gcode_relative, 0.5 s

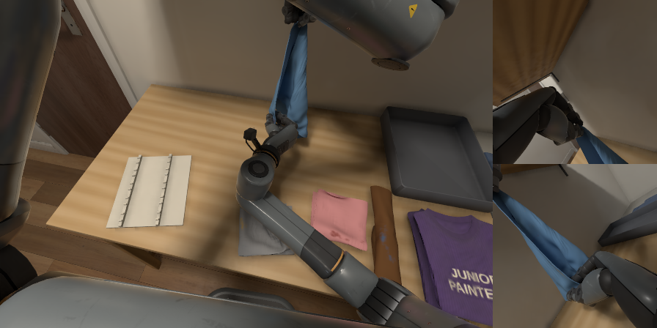R 590 -1 145, 91 35 -21, 36 -93 2, 0, tips 16 38 125, 24 53 126, 6 51 126, -13 48 121. L 611 -27 392, 39 38 -84, -60 -59 -55, 0, tips 17 -37 124, 24 -50 125, 6 -48 124, -13 -48 121. Base. Head 8 55. Camera 122 10 581, 57 8 -82, 14 -99 0

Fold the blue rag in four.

T1 M100 (thumb) 0.9 8.9 -4.0
T1 M100 (index) -0.3 -5.0 -2.7
T1 M100 (middle) 0.0 -4.0 -2.2
